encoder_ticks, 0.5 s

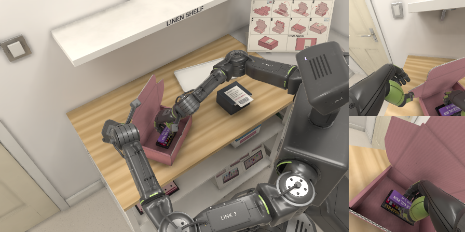R joints 81 17 -88 93 45 -79 76, 544 4 848, -1 0 -100, 100 5 -1, 24, tips 16 27 124, 21 67 126, 4 67 125, -12 66 121, -27 63 109. L joints 93 47 -80 87 84 -56 53, 615 166 1016, 2 -50 -86, -100 -3 0, 28, tips 15 -26 124, 21 -69 125, 4 -69 125, -13 -69 121, -27 -70 109. Torso joints 342. Base. Camera 139 643 1846, 31 -56 -77, -90 -43 -6
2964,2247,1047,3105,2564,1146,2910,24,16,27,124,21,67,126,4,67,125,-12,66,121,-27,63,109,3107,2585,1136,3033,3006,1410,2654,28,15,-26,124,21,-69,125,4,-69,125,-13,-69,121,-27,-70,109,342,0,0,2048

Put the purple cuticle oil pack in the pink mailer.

2955,2250,1044,3106,2553,1153,2916,10,17,48,117,21,53,122,4,61,123,-12,62,121,-27,62,109,3107,2585,1136,3033,3007,1410,2654,28,15,-26,124,21,-69,125,4,-68,125,-13,-69,121,-28,-71,109,342,0,0,2048
